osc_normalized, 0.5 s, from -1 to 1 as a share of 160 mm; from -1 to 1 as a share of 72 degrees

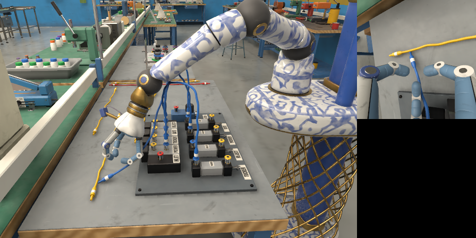R 694 284 858, 43 29 -85, -57 -64 -51, 29, tips 0 -23 133, 20 11 132, -19 11 132. Base. Camera 536 926 1309, -4 -89 -45, -100 5 -1

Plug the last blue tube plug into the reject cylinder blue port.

[0.016, 0.025, -0.001, -0.180, -0.106, 0.336, 0.60, 0.000, 0.000, 0.000, 0.000, 0.000, 0.000, 0.000, 0.000, 0.000, 0.000, 0.000, 0.000]
